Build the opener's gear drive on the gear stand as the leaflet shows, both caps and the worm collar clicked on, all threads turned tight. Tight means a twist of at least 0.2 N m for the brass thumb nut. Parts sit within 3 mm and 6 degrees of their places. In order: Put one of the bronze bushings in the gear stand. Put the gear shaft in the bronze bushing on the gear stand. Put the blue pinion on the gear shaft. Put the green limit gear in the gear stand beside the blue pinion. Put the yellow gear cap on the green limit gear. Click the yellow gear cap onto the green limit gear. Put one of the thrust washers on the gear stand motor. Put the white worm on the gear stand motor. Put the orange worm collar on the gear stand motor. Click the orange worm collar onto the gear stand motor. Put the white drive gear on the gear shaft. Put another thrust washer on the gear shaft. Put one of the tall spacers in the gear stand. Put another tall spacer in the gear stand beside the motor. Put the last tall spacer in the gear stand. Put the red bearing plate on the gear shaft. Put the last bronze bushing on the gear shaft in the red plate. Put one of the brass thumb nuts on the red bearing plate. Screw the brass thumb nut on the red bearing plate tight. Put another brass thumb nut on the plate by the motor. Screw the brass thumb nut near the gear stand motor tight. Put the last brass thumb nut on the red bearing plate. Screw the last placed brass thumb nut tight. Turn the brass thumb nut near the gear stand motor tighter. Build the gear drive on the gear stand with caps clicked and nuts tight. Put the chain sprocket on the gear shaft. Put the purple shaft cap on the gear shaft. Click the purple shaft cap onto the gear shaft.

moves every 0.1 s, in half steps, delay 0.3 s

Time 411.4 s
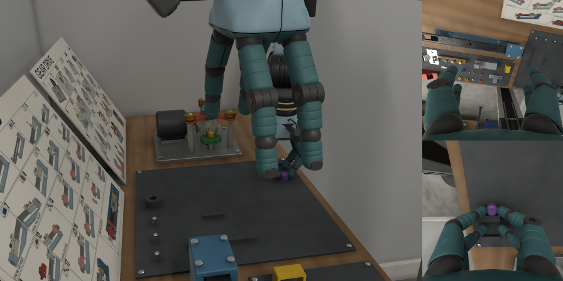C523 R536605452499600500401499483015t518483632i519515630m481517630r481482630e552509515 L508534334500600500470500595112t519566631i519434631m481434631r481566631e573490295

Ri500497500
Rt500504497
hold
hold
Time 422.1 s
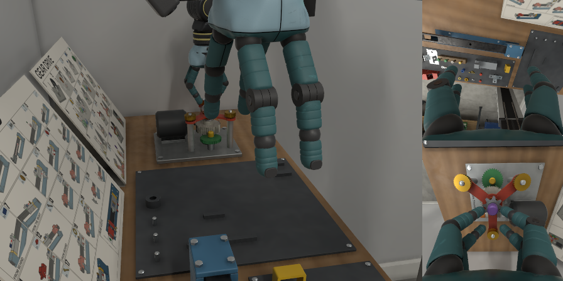C523 R495578502500600500401500483025t518480631i519520631m481520631r481480631e552476525 L508534334500600500470500595112t519566631i519434631m481434631r481566631e573490295

hold
hold
Ri500496500
Ri500496500
Ri500495499
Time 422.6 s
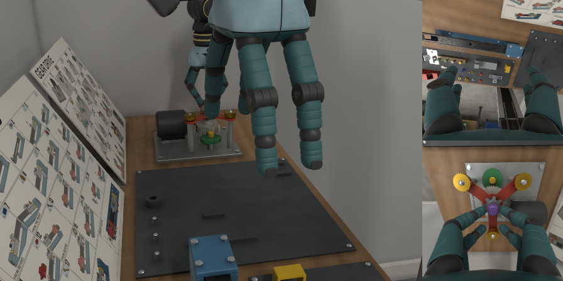C523 R495578502500600500401500483019t518484631i519518632m481519631r481481631e552476525 L508534334500600500470500595112t519566631i519434631m481434631r481566631e573490295

Rt500501500i500495499
Rt500502500i500495499
hold
Rt501503499
Rt501504499
Rt501504498
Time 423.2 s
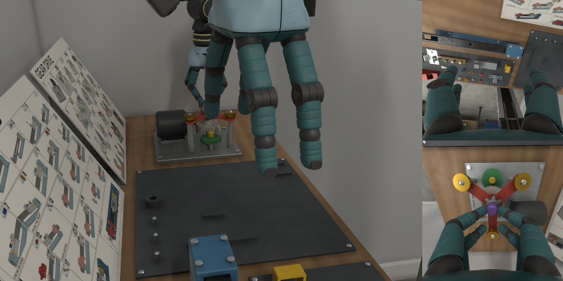C523 R495578502500600500401500483015t519484631i519515632m481519631r481482631e552476525 L508534334500600500470500595112t519566631i519434631m481434631r481566631e573490295

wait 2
R503494498
R503490498
R502488499
hold
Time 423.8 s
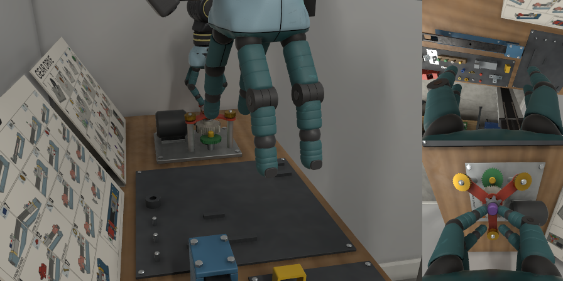C523 R495578502500600500401500483014t519485631i519515632m481519631r481482631e552476525 L508534334500600500470500595112t519566631i519434631m481434631r481566631e573490295

hold
R503496498
hold
hold
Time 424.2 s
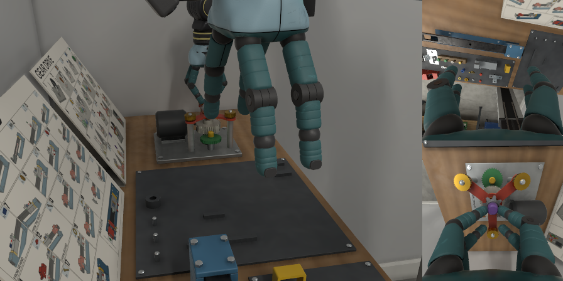C523 R495577502500600500401500483015t520485631i519516633m481519631r481482631e552475525 L508534334500600500470500595112t519566631i519434631m481434631r481566631e573490295

R503502498
R503506498
hold
hold
hold
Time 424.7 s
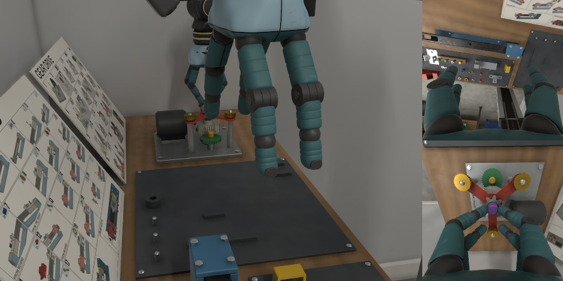C523 R495577502500600500401500483014t520485631i519516633m481519631r481482631e552476525 L508534334500600500470500595112t519566631i519434631m481434631r481566631e573490295

hold
Rt499499500i500497499
Rt499500500i500499500
Rt500499500i500501500m500501500r500499500
Rt501498500i500504500m500504500r500496500
Rt501497500m500502500r500499500
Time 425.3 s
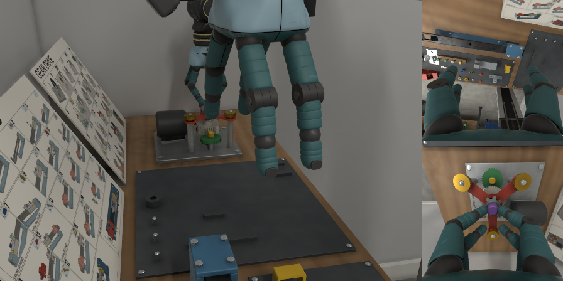C523 R495578502500600500401500483015t519484631i519516633m481519631r481482631e552476525 L508534334500600500470500595112t519566631i519434631m481434631r481566631e573490295

hold
Ri500504500
Rt499499500i500503499
Ri500502499
Rt499499500i500500499m500499500
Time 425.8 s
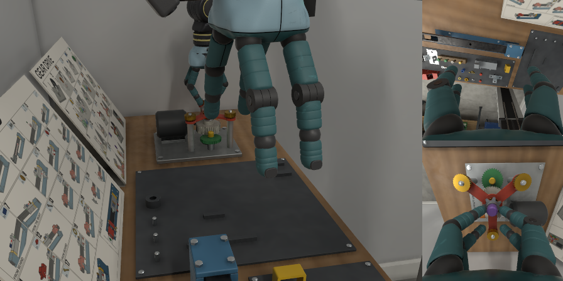C523 R495578501500600500401500483022t520481631i519519632m481521631r481480631e552476525 L508534334500600500470500595112t519566631i519434631m481434631r481566631e573490295

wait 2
R503478498t500488500i500511499m500512500r500488500
R509458492t500487500i500512500m500513500r500487500
R525442473r500488500
R545438453t500495500
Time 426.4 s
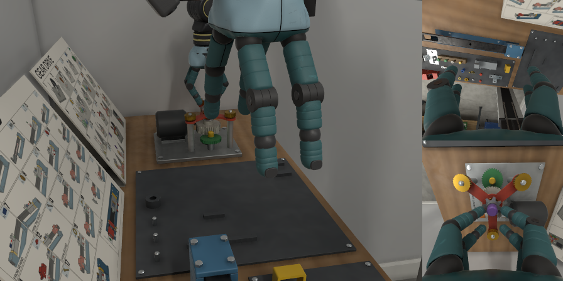C523 R495577501500600500401500483028t519478631i519522631m481521631r481479631e552476525 L508534334500600500470500595112t519566631i519434631m481434631r481566631e573490295

R567438442
R584440443e531432499
R587446451e535434498
R578452459
